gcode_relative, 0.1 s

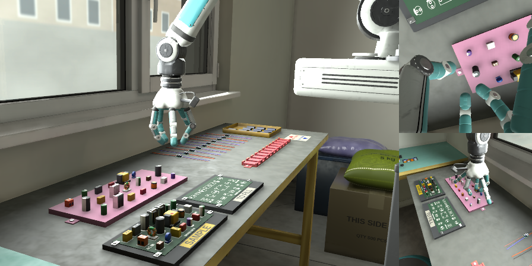R 556 199 112, 0 -1 -100, 85 53 -1, 41, tips 0 -36 146, 113 -37 129, 15 20 147, -15 20 147, -113 -37 129. Camera -272 999 348, 66 -73 -18, -74 -67 3

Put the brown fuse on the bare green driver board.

G91 G1 X2.9 Y16.0 Z-4.0 A-0.2 B0.2 C-3.2 S27.0
M100 (thumb) 0.0 3.5 0.0
M100 (middle) 1.1 1.3 0.2
M100 (ring) -1.1 1.3 0.2
